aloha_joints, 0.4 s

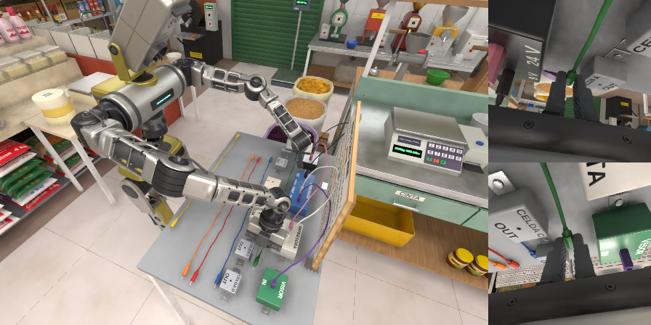R joints 88 12 -122 48 89 -85 -51, 566 -248 51, -7 -49 -87, 100 -5 -5, 12. L joints 85 16 -122 47 77 -89 -47, 558 321 47, -8 65 -75, -99 -12 1, 11. Torso joints 466. Base. Camera 638 -545 747, -28 67 -69, 92 39 1
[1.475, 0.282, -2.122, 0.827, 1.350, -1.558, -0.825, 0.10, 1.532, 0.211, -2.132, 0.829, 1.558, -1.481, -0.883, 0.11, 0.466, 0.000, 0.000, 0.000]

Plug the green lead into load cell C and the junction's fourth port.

[1.602, 0.325, -2.035, 0.958, 1.495, -1.744, -0.445, 0.00, 1.705, 0.373, -2.108, 1.102, 1.651, -1.552, -0.392, 0.00, 0.468, 0.000, 0.000, 0.000]
